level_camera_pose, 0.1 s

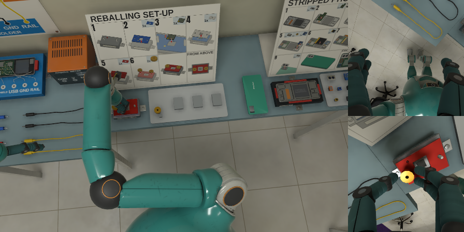R -213 931 312, -1 100 0, 93 1 -37, 29, tips 0 -23 145, 12 23 147, -12 22 147. L -415 713 80, 0 100 0, 81 0 58, 126, tips 0 75 145, 12 -74 147, -12 -74 147. Base. Camera 987, 0 96 28, 100 0 0
R447733328499600500593501463029t500500500i500500500m500500500 L396678270500600500581500558126t500500500i500500500m500500500 B500500500

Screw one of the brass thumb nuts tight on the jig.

R447733328499600500599501510029t500501500
